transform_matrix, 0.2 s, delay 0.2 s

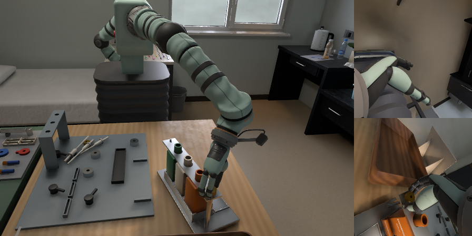R 150 -842 1026, -1 0 -100, -72 -69 0, 30, tips 12 18 104, 21 61 105, 5 61 105. L 145 240 812, 82 -57 -10, -7 -27 96, 81, tips 13 10 103, 18 -89 104, 3 -90 105. Base. Camera -29 -1282 1469, 16 86 -47, 99 -16 4
right matrix: 0.691 -0.723 -0.005 0.150 -0.723 -0.691 0.000 -0.842 -0.004 0.004 -1.000 1.026; gripper: 0.030; thumb: 0.012 0.018 0.104; index: 0.021 0.061 0.105; middle: 0.005 0.061 0.105
left matrix: 0.571 -0.070 0.818 0.145 0.779 -0.266 -0.567 0.240 0.257 0.961 -0.098 0.812; gripper: 0.081; thumb: 0.013 0.010 0.103; index: 0.018 -0.089 0.104; middle: 0.003 -0.090 0.105
base: 0.000 0.000 0.000

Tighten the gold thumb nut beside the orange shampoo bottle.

right matrix: 0.963 -0.268 -0.005 0.149 -0.268 -0.963 -0.003 -0.843 -0.004 0.004 -1.000 1.027; index: 0.020 0.060 0.105; middle: 0.006 0.061 0.105
left matrix: 0.571 -0.071 0.818 0.145 0.779 -0.266 -0.567 0.240 0.258 0.961 -0.097 0.812
